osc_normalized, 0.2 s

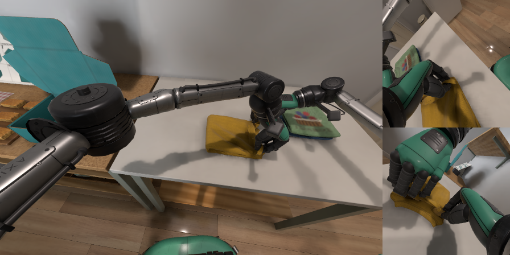R 527 -282 47, 6 37 -93, 19 91 38, 0, tips 13 37 125, 17 50 125, 4 50 125, -12 47 122, -27 49 109. L 407 -248 45, 4 17 -98, 21 96 18, 1, tips 15 -41 122, 20 -58 125, 4 -57 125, -12 -53 121, -28 -56 109. Base. Camera 175 -6 421, 66 -5 -75, -6 -100 1

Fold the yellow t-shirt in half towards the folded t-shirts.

[0.001, 0.002, 0.006, -0.014, 0.001, 0.000, 1.00, -0.008, -0.078, 0.029, 0.003, 0.053, 0.017, -0.005, 0.056, 0.013, -0.006, 0.054, 0.006, -0.008, 0.048, 0.007, -0.006, -0.009, -0.004, 0.000, 0.000, 0.000, 1.00, -0.005, 0.060, 0.023, 0.003, -0.041, 0.012, -0.001, -0.034, 0.005, -0.006, -0.032, 0.006, -0.004, -0.027, 0.006, 0.000, 0.000, 0.000]
